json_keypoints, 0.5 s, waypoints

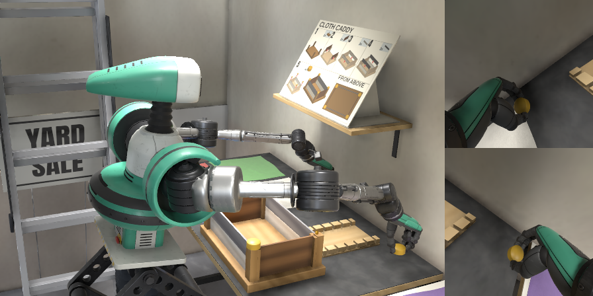R 689 -243 878, 0 0 -100, 100 -1 0, 29, tips 15 25 124, 24 69 125, 6 68 125, -10 42 56, -22 42 51. L 714 199 879, 0 2 -100, -100 1 0, 29, tips 15 -25 124, 24 -68 125, 7 -69 125, -10 -42 56, -22 -42 51. Base. Camera -332 -1276 1660, 38 86 -34, 92 -40 2
{"right": {"points": [689.4, -242.4, 998.0, 664.9, -242.5, 878.0, 713.9, -243.1, 878.0], "thumb": [14.7, 24.7, 124.1], "index": [23.7, 69.0, 125.4], "middle": [5.6, 68.4, 124.8], "ring": [-10.5, 42.4, 56.0], "little": [-22.1, 42.1, 51.1]}, "left": {"points": [713.2, 196.9, 999.2, 689.2, 199.3, 879.1, 738.3, 198.7, 879.3], "thumb": [15.2, -24.7, 124.0], "index": [24.4, -68.4, 125.2], "middle": [7.3, -69.1, 125.2], "ring": [-10.0, -42.4, 56.1], "little": [-21.7, -41.6, 51.2]}, "base": [0.0, 0.0, 0.000]}

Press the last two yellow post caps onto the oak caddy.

{"right": {"points": [532.2, -189.2, 1088.2, 514.8, -189.4, 968.2, 548.7, -189.8, 968.1], "thumb": [19.2, 62.5, 108.2], "index": [21.6, 47.7, 118.4], "middle": [5.9, 51.2, 118.0], "ring": [-10.7, 42.7, 55.9], "little": [-21.6, 42.1, 51.0]}, "left": {"points": [542.9, 167.1, 1088.3, 525.1, 168.9, 968.4, 559.1, 168.5, 968.2], "thumb": [19.3, -62.7, 108.0], "index": [21.2, -47.9, 118.2], "middle": [5.9, -48.9, 117.1], "ring": [-10.3, -42.2, 56.2], "little": [-21.0, -40.7, 51.8]}, "base": [-0.2, -0.1, 0.000]}
